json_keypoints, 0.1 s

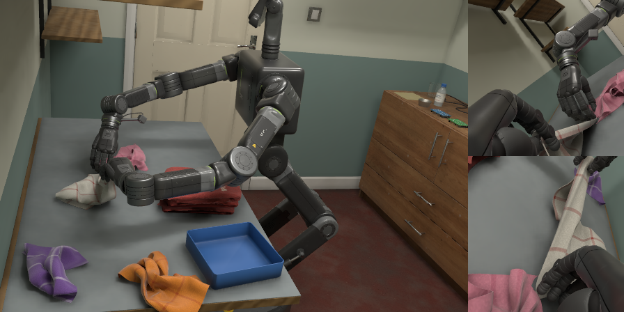R 564 124 17, 7 1 -100, 18 98 2, 23, tips 15 28 124, 21 66 125, 4 66 125, -12 67 121, -27 69 109. L 540 366 99, 19 -62 -76, -23 72 -65, 0, tips 6 -61 117, 22 -49 123, 3 -72 128, -12 -55 121, -28 -57 109. Base. Camera 599 1679 784, -27 -88 -40, -96 23 13
{"right": {"points": [555.6, 123.3, 136.6, 560.5, 103.1, 16.5, 568.2, 145.6, 17.4], "thumb": [15.2, 28.1, 124.4], "index": [21.0, 66.4, 125.5], "middle": [3.7, 66.1, 125.3], "ring": [-12.4, 66.9, 121.3], "little": [-27.3, 69.0, 109.1]}, "left": {"points": [516.4, 440.3, 190.0, 537.4, 373.1, 92.4, 542.0, 358.6, 105.4], "thumb": [6.3, -61.3, 117.4], "index": [22.3, -49.1, 122.7], "middle": [3.2, -72.3, 127.9], "ring": [-12.4, -54.9, 121.4], "little": [-28.0, -57.1, 109.3]}, "base": [0.0, 0.0, 0.000]}

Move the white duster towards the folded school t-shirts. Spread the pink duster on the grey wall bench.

{"right": {"points": [555.5, 123.1, 114.2, 558.7, 94.5, -5.1, 568.1, 145.3, -5.9], "thumb": [16.6, 28.9, 124.4], "index": [21.9, 85.2, 127.9], "middle": [3.7, 66.2, 125.3], "ring": [-12.4, 67.0, 121.3], "little": [-27.0, 68.8, 109.1]}, "left": {"points": [514.0, 451.4, 195.2, 536.4, 383.8, 98.1, 541.2, 369.3, 111.4], "thumb": [20.0, -82.5, 103.8], "index": [19.7, -36.8, 116.0], "middle": [4.8, -53.5, 120.6], "ring": [-12.3, -54.9, 122.1], "little": [-27.9, -57.4, 109.3]}, "base": [0.0, 0.1, 0.000]}
